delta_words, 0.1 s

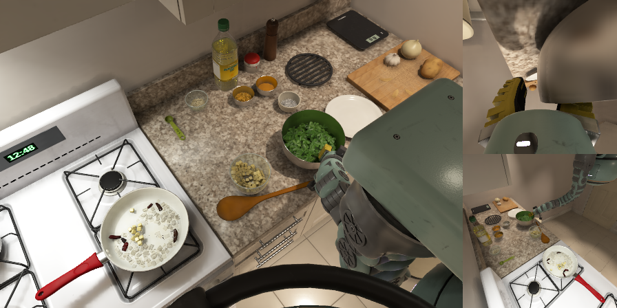R 302 867 550, 36 62 70, -81 -17 56, 46. Camera 935, -2 84 55, 100 2 0

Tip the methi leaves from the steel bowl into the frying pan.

R away 1 tipaway 0 close 40
